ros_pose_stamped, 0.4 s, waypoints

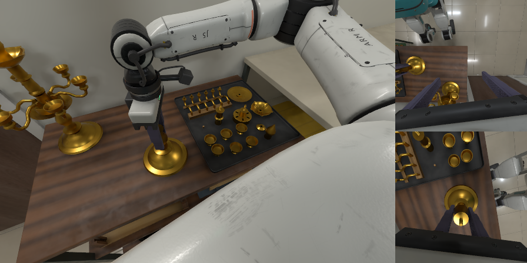R 419 -91 104, 0 1 -100, -86 52 0, 41. L 450 260 324, 0 0 -100, 0 100 0, 128. Base. Head -32 52. Camera 134 -40 476, 53 -33 -78, -53 -85 0
right_pose: {position: {x: 0.4194, y: -0.0908, z: 0.1036}, orientation: {x: -0.491, y: 0.871, z: 0.002, w: 0.003}}
right_gripper: {position: 0.0411}
left_pose: {position: {x: 0.4497, y: 0.2600, z: 0.3237}, orientation: {x: -0.001, y: 1.000, z: 0.000, w: 0.000}}
left_gripper: {position: 0.1280}
base: {forward: 0.0000, left: 0.0000, turn_left: 0.000}
head: {pan: -0.558, tilt: 0.901}

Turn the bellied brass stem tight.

right_pose: {position: {x: 0.4194, y: -0.0907, z: 0.1036}, orientation: {x: -0.083, y: 0.997, z: 0.001, w: 0.004}}
right_gripper: {position: 0.0312}
left_pose: {position: {x: 0.4498, y: 0.2602, z: 0.3236}, orientation: {x: -0.001, y: 1.000, z: 0.000, w: 0.000}}
head: {pan: -0.557, tilt: 0.900}
